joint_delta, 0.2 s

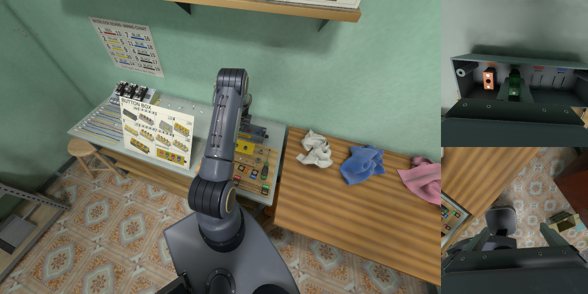R joints 3 2 15 97 -20 86 14, 375 -240 1176, 0 0 -100, 0 -100 0, 110. L joints 38 49 -11 73 -9 45 1, 435 563 815, 0 0 -100, 64 -77 0, 19. Torso joints 556. Base. Head 60 55. Camera 9 63 1558, 29 49 -82, 86 -50 0

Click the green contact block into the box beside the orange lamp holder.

L500504501494501504500481 B500500500
